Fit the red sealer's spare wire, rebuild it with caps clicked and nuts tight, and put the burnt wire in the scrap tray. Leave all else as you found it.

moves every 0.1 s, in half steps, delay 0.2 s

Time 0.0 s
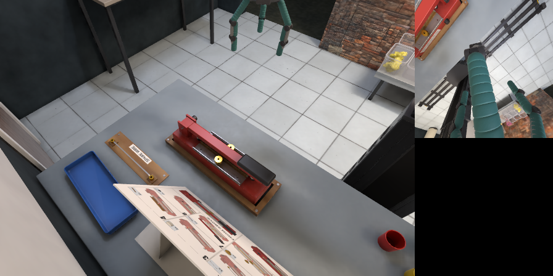C553 R530605410499600500428499569128e570500379

hold
B500497500
B500489500
B500478500
B500467500
B500458500
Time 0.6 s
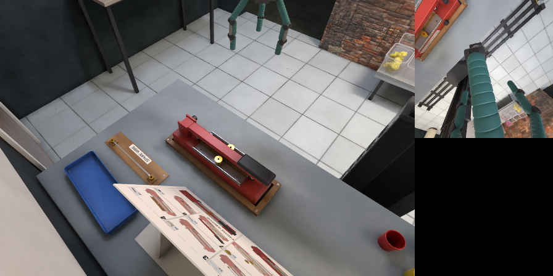C553 R527605412499600501428498569128e567500382

B500450500
B500443500
B500437500
B500434501
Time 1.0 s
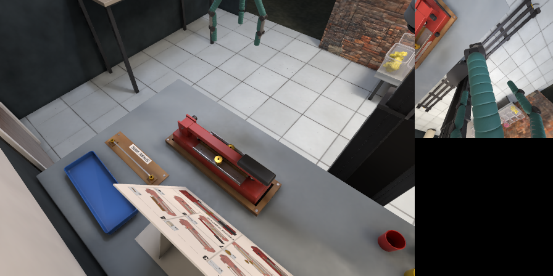C553 R514605425499600501428499569128e557500392

B500432501
B500433500
B500435500
B500439500
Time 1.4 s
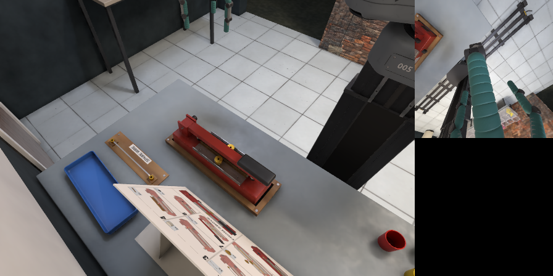C553 R493605445499600500428499569128e536500411

B500444500
B500451500
B499459500
B499468500
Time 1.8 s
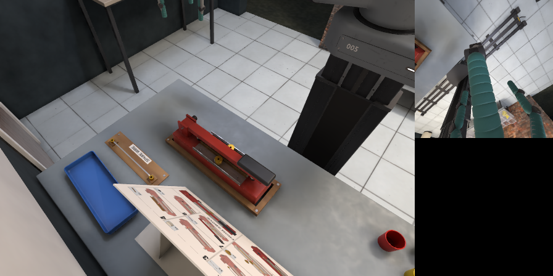C553 R474605463499600500428499569128e517500430

B501479500
B501490500
hold
hold
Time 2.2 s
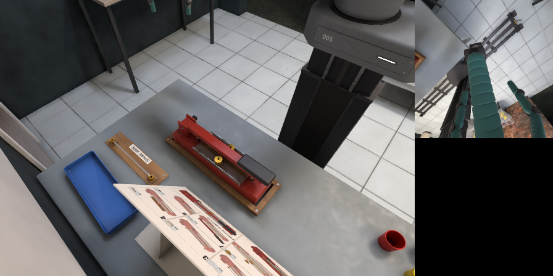C553 R465606471499600500428499569128e506500440

hold
hold
hold
hold
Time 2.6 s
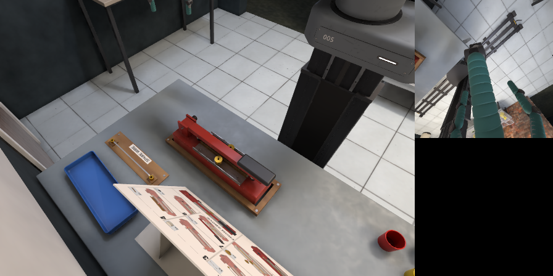C553 R466605471499600500428499569128e506500440

hold
R504498484500518500500
R508500463500540500460
R513512429500562500460
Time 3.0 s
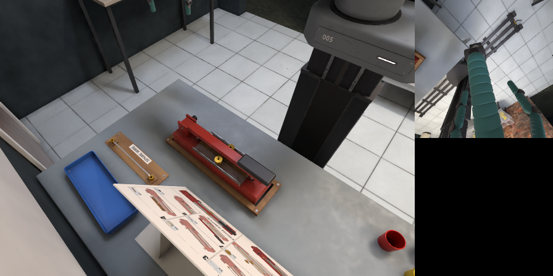C553 R466605471499600500429499570128e506500440

R520526404500578500460
R523536390500586498460
R526538386500588498460
R526540382500588498460
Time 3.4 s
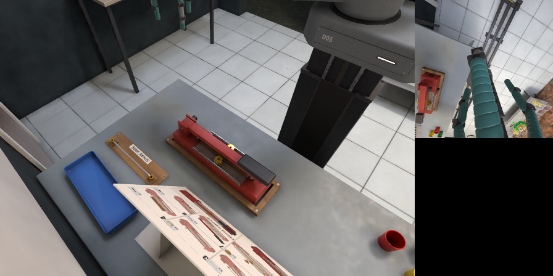C553 R469609454499600500471499596109e506496430

R526538382500588498460
R524538382500588500460
R524538382500588500460
R526538384500588498462
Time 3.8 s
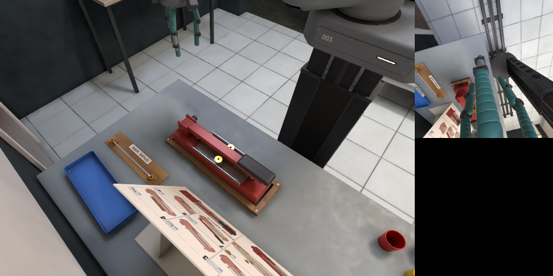C553 R474618429499600500536500593073e505495414

R526538384500588498500
R524538386500588500500
R526538388500588500500
R522534402500588500500
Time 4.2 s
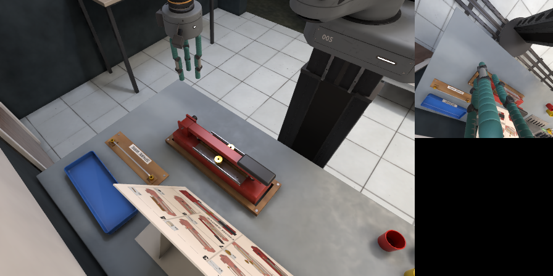C553 R480626404500600500585500552037e502498397

R518530419500584500500
R512526447500568500500
R505520470500548500500
R501512488500526500500
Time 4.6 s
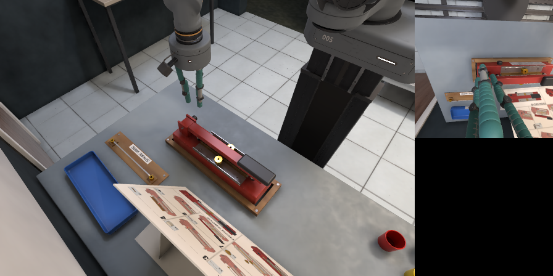C553 R484634384500600500600500493031e502503381

hold
hold
hold
R498510498500502500500
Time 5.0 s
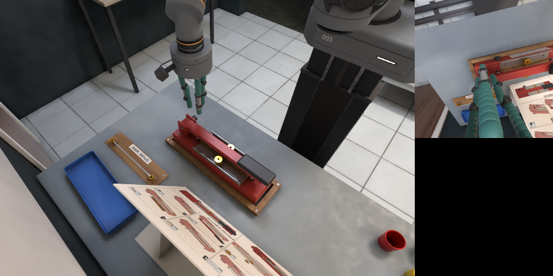C553 R484636382500600500597500476031e501505378

R496524496
R496534496
R498536496498500500500
R500530498
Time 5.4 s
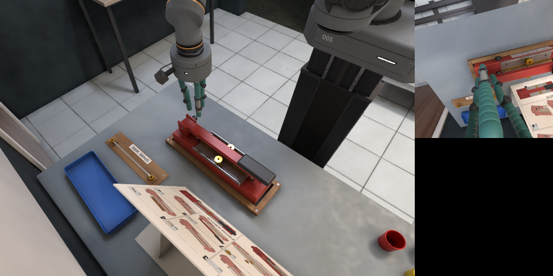C553 R484639381500600500597500476031e500508377

R502520500
R500510500
R500504500500500500494
R498502498
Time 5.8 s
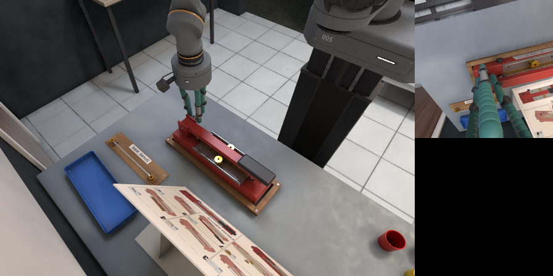C553 R484645381500600499597500476031e496513378

R496500498
R496500498
hold
hold
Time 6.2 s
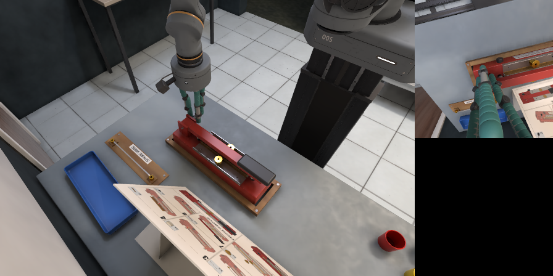C553 R483645380500600500597500476025e496514378

R500500500500502500487
hold
hold
hold
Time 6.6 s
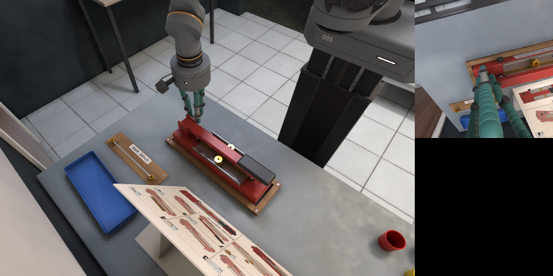C553 R483645380500600499597500475023e496514378

hold
hold
R502500502
R509500509
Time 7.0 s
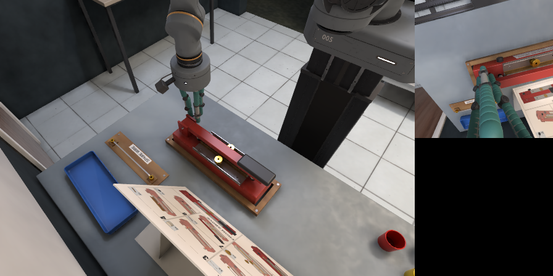C553 R483645380500600500597500475021e496514378

R518500516
R524500523
R526500525
R525500527
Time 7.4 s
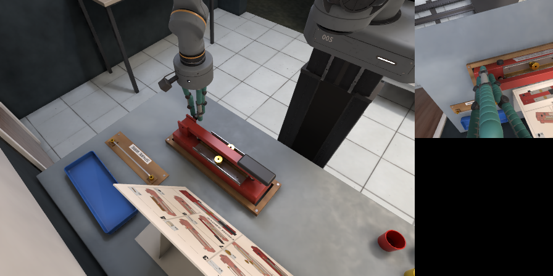C553 R486645383500600500597500475020e497514379

R525500527
R525502531
R520508540
R504524559504500496500
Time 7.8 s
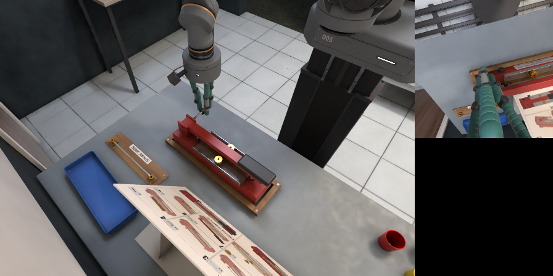C553 R491645389500600500597500475020e499513385

R486540577507500493500
R475556586509500491500
R474564572509500491500
R487558545509498493500
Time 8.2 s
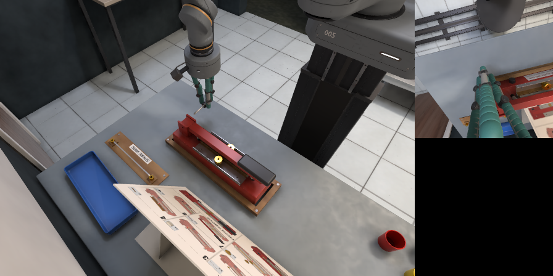C553 R491652402504600503597497475020e490517397

R494550521508498497500
R493536507
R496522500502500500500
R498510500
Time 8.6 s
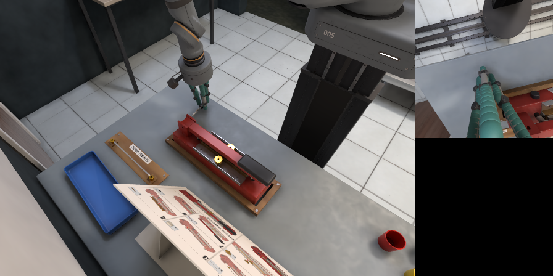C553 R488665411509599509597493475020e479532404

hold
hold
R500502500500500500510
R500502500500500500506
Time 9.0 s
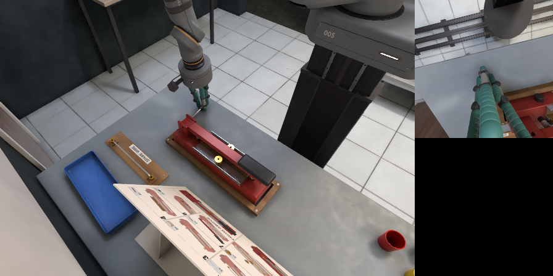C553 R488666411509599509597494475020e479534404

hold
hold
R500496500
R500484500
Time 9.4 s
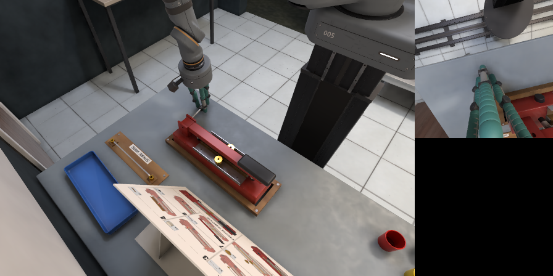C553 R488666411509599509597493475026e479534404

R500468498
R501448488
R502432476500500500532
R503430454498500502500
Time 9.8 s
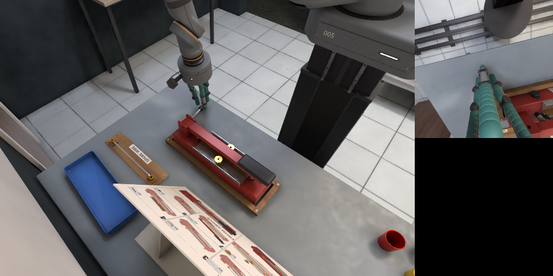C553 R488661411509599509597494475026e479530404

R505436432496500502500
R507446410496502502500
R508452398496502504500
R509460390495500506500
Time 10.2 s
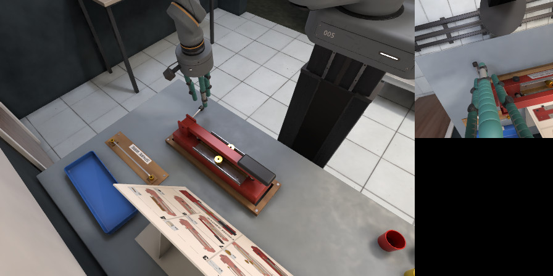C553 R488646399507599507597495475043e483515395

R510466386493500505500
R508470388494500503500
R507476394494500503500
R505492408496500504500
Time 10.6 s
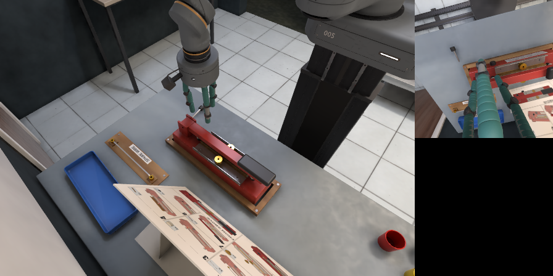C553 R490637372503600503597498475058e494504370

R504506424496500504500
R501516452
R498520480
R496512496
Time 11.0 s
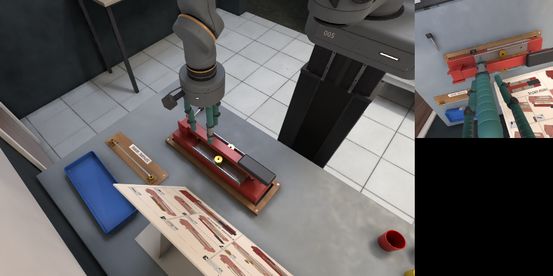C553 R491637357500600501597500475058e498504359

hold
hold
R500500500
hold
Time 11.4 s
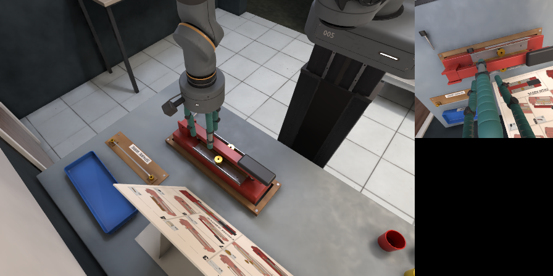C553 R491639356500600500597500475058e499507356

hold
R502508500
R504516500
R504520500500498500500
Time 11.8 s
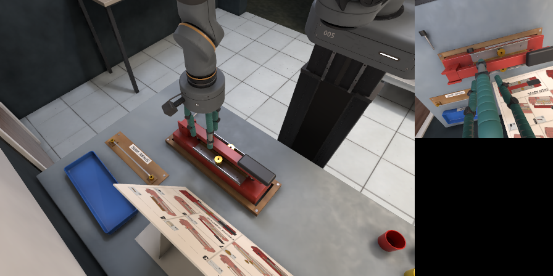C553 R491639356500600500597500475058e499507356

R500522500
R500518500
R498512500500500502500
R500508500
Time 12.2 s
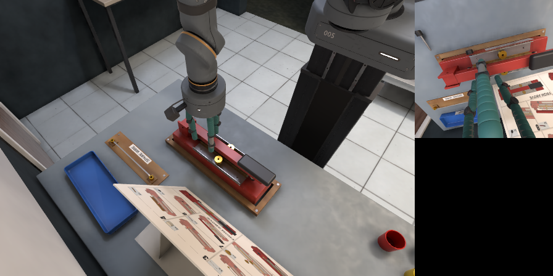C553 R491644356500600500597500476058e499511356

R500504500500500500471
R500500500
hold
hold
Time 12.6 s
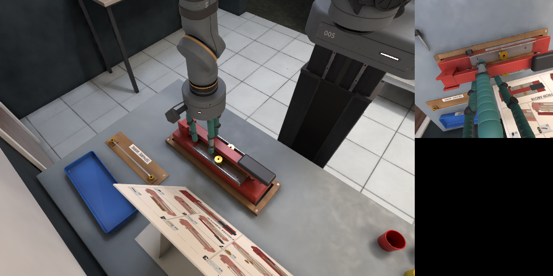C553 R491645356500600500597500476054e500513356

hold
hold
hold
hold
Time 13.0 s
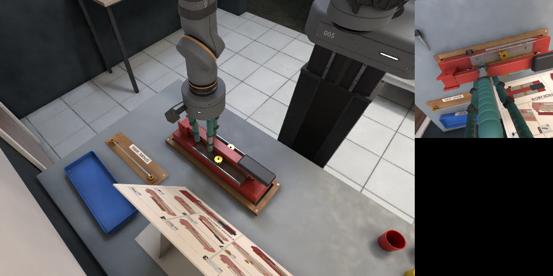C553 R491645356500600500597500476042e500513356

R500498500
R500488500
R500474500
R502464500
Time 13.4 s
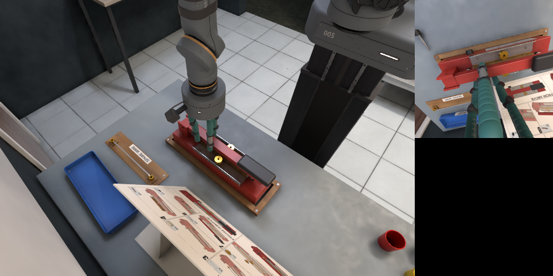C553 R491645356500600500597500476041e500513356

R504460504
R515464514
R528474525
R535492534
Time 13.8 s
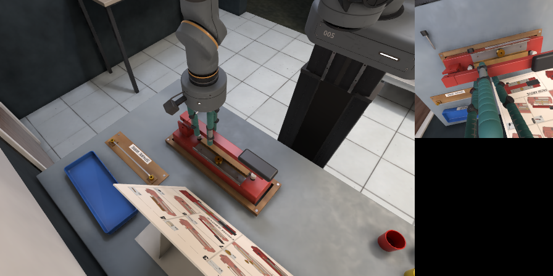C553 R491637356499600501597501476041e501506356

R540512538
R542524541
R544530545
R551540552
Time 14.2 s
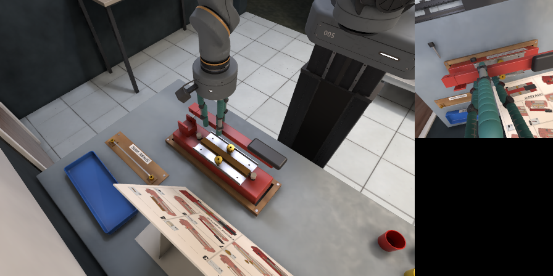C553 R499637364500600500597500476041e507504362

R557550556
R558562558
R555568556
R542566543
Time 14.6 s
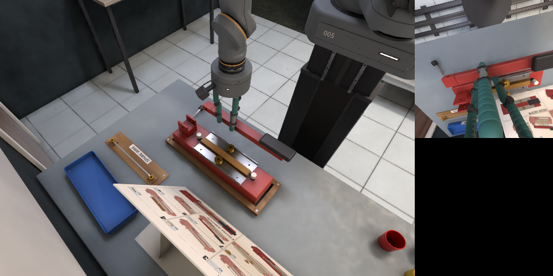C553 R510647375500600500597500476041e517513371

R525558527
R511544511
R504528502
R502512500
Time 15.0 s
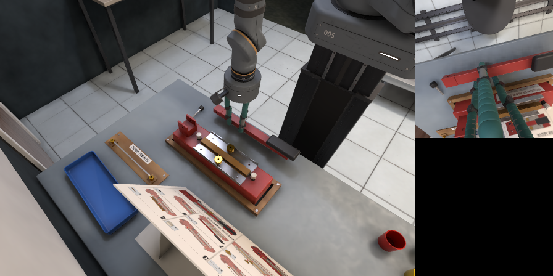C553 R517661383500600500597500476041e525527379

R502502500498500500500
hold
hold
R500498500500500500500
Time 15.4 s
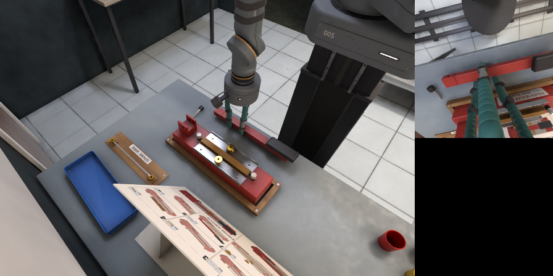C553 R518663383500600500597500476041e526531380

hold
hold
hold
R500500500500500500514
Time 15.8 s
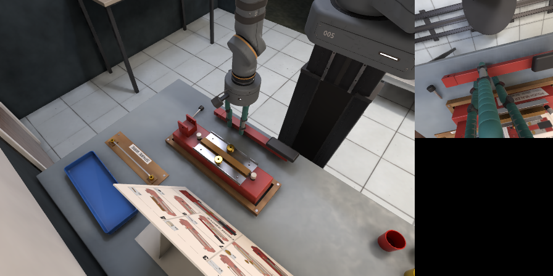C553 R518663383500600500597500476041e526531380

hold
hold
R500500500
hold
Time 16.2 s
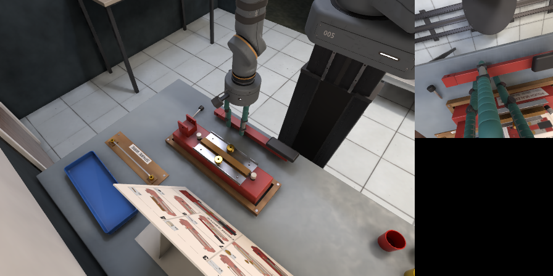C553 R518663383499600500597501476052e527531380

R500492500
R500478498
R497460486500506498500
R491446471500514498478
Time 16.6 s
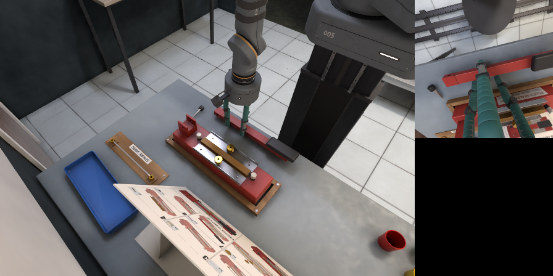C553 R518661383499600500597501476055e527528379

R481442446500530500500
R478446421500546500500
R475450411500556498500
R473456411498564498500
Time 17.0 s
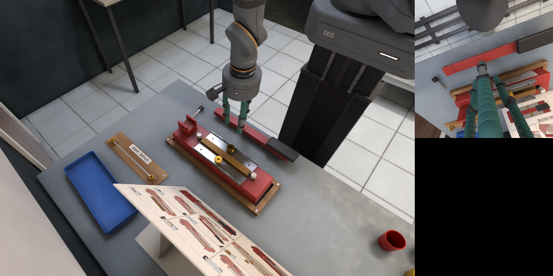C553 R515650375499600500592501461044e525519374

R474468419498566500500
R481480432498560500500
R487496452498544500500
R493512475498530500500
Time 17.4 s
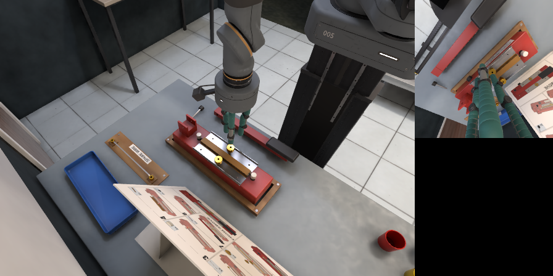C553 R509642357500600501565501424033e519510357

R495514489500516500500
hold
hold
R500506502498534500500
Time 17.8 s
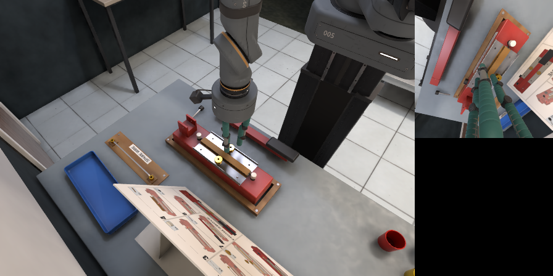C553 R508643351500600500549500413033e517511352

R500514502498566500500
R500520502500558500500
R500522500500532500500
R500518500500514500500
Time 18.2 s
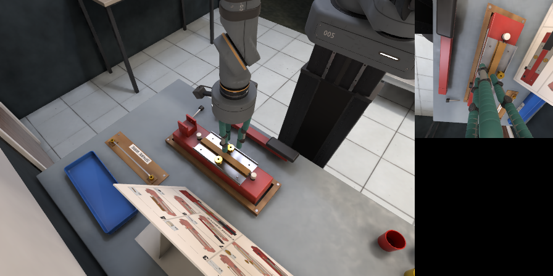C553 R508645352500600499521499402033e517513352

R500512500
R500506500
R500502500500500500479
hold
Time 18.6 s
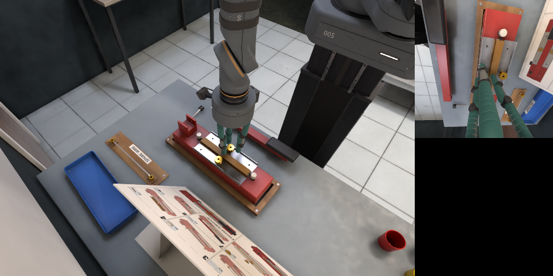C553 R508649352500600499511499401033e517516352

R500502500
hold
hold
hold
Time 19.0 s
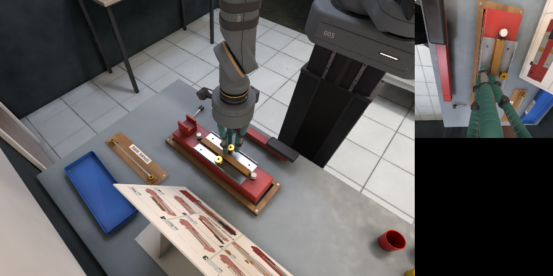C553 R508649352500600499511499401022e517517352

hold
hold
R498500498500490500500
R498500498500450500500
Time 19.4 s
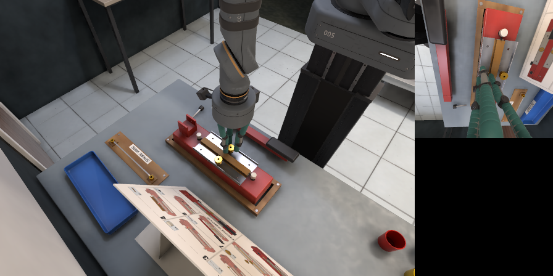C553 R508649352500600499511499401020e517517352

R498500498500408502500
R500500498498386502500
R500500498498380502500
R500500500498380500500
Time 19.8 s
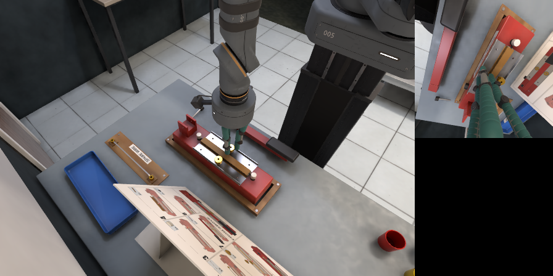C553 R508649352500600500554500416020e517517352

R500500500498382500500
R500500500498384500500
R500500500498384500500
R500500500498384500500
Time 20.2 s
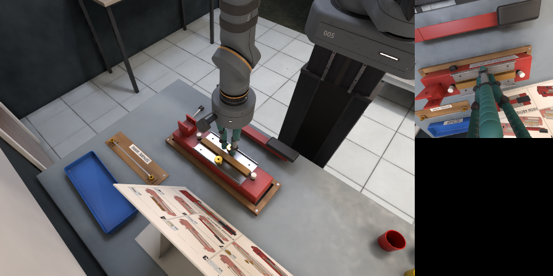C553 R508649352500600500599500489020e517517352

R500500502498384500500
R500500502498384500500
R500500502498384500500
R500500502498382500500
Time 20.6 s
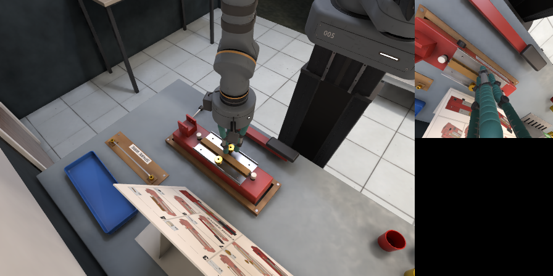C553 R508649352500600500572500570020e516517352

R500500502498382500500
R500500502498384500500
R500500502498384500500
R500500502498384500500
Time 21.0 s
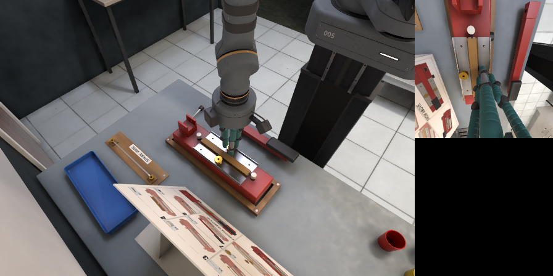C553 R508649351500600500492500600020e516517352

R500500502498384500500
R498500502498384500500e498500502
R498500502498382500500e500500502
R498500502498382502500
